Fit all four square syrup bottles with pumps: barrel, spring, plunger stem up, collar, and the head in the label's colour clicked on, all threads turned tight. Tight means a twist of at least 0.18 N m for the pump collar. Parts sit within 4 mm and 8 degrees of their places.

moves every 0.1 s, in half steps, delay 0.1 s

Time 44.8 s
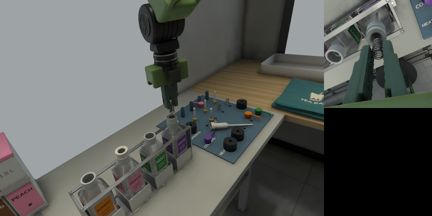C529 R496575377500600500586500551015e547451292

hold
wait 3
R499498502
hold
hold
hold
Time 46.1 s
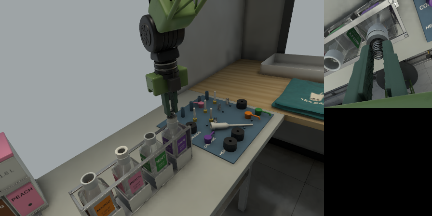C529 R496581377500600500586500551015e545453294

R500508500
hold
hold
R500500500500500500510
hold
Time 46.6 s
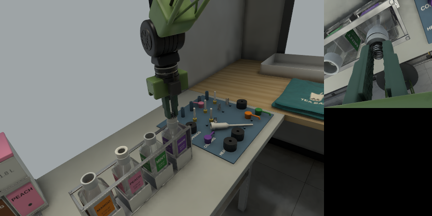C529 R496583377500600500586500551016e545454295

hold
hold
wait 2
R510486511
R521474524500502500500
R543484548500508500500
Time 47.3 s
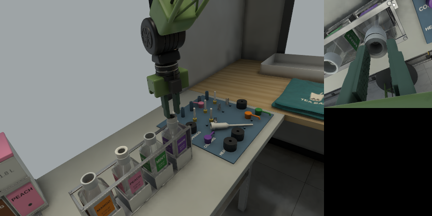C529 R497581379500600500586500551025e545454295

R562506572500512500500
R572524587500512500500
R574528588500512500500
R574534588500514500500
R574538588500514500500
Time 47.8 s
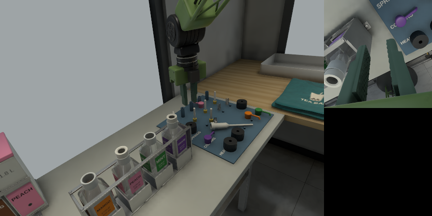C529 R514584399500600499591501542025e553460307

R575540586502514499500
R571544583502512499500
R567544577502512501500
R562542572500512500500
R547534556500510500500
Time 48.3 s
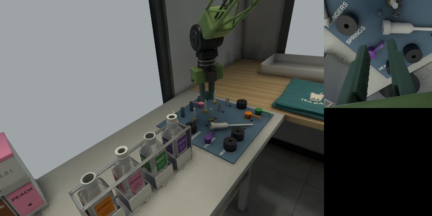C529 R532595421500600499595501530025e562472324

R530526537
R514514516502502499500
hold
hold
hold
